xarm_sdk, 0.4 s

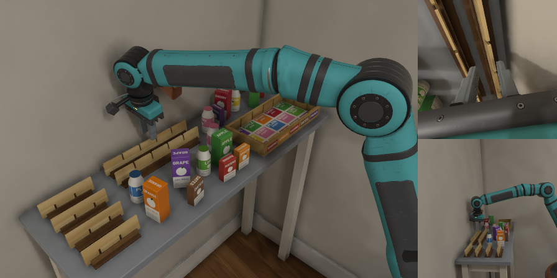R 752 425 84, 13 -11 -99, 95 31 9, 30. Camera -96 701 685, 71 -40 -58, -49 -87 0
arm.set_servo_cartesian([752.4, 424.7, 83.6, 174.9, 8.2, 107.4])
arm.set_gripper_position(230)

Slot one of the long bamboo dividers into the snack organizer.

arm.set_servo_cartesian([753.3, 427.1, 83.0, 174.8, 8.1, 107.0])
